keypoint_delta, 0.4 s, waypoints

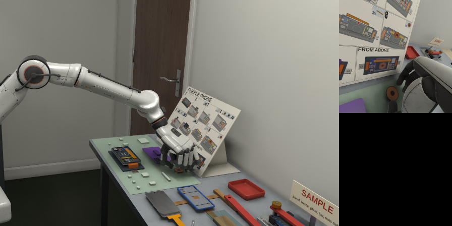R 82 604 1287, 2 100 4, 92 -1 -39, 28, tips 23 32 155, 23 101 156, 9 62 105, -14 57 94, -30 55 85. Base. Camera 1395, 2 28 96, 100 -8 0

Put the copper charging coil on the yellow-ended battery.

R501508504497501501505501498t500499500i500500500m501499500r500500500l501500499 B500500500
